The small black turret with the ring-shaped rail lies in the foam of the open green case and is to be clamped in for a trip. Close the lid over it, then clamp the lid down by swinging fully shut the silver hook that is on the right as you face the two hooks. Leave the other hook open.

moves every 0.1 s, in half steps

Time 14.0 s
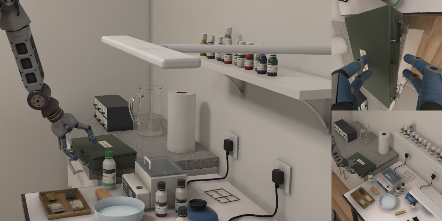C513 R425642714552581528428559462072t518456647i518544647m482544647r482456647e371505664

R528510430500492500500t500499500i500502500m500502500r500498500
R529512443t500495500i500505500m500505500r500495500
R526512458500496500500
R516510479
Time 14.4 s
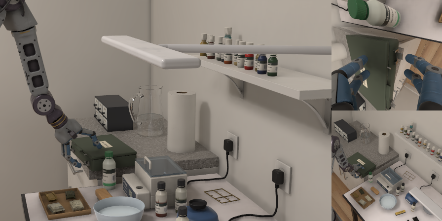C513 R430644703551581530430559460078t518453647i518547647m482547647r482453647e378504658

hold
R500500500
hold
hold
R506506501498500498500
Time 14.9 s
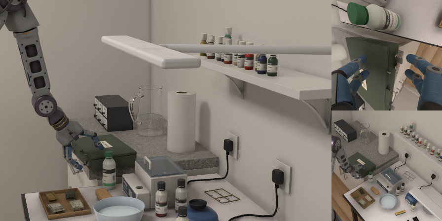C513 R431645701551581530430559459082t518451647i518549647m482549647r482451647e379505658

R512512502
R517510507
R516504511500502500500
R509500516
